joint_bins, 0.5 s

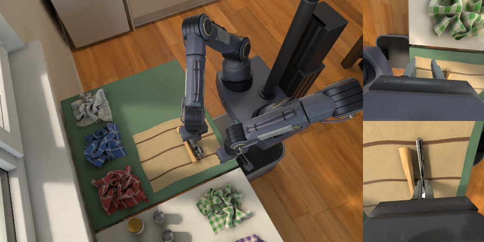R joints -28 51 17 87 -33 62 -27, 428 78 826, 0 0 -100, -100 4 0, 6. L joints 13 7 17 120 -26 58 -73, 352 240 879, 0 0 -100, 100 -3 0, 40. Torso joints 405. Base. Camera 651 490 1867, -19 -44 -88, -90 44 -3

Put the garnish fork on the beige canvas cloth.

128 128 128 127 128 129 128 50 128 128 128 128 128 128 128 92 128 128 128 128
